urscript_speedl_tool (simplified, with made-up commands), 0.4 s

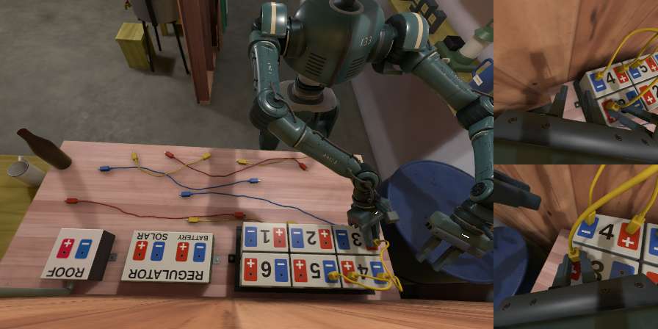R 405 650 130, 34 71 -62, -87 -1 -49, 17. L 502 588 67, -33 77 -55, -86 0 52, 31. Base. Camera 836, 5 87 49, 100 -6 0

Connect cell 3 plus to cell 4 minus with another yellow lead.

right: speedl(in_tool([0.000, 0.002, 0.000, 0.00, 0.00, 0.00]), a=5)
right: rq_move(184)
left: speedl(in_tool([0.000, 0.000, 0.000, 0.00, 0.00, 0.00]), a=5)
left: rq_move(184)
set_base([0.000, 0.000, 0.000])
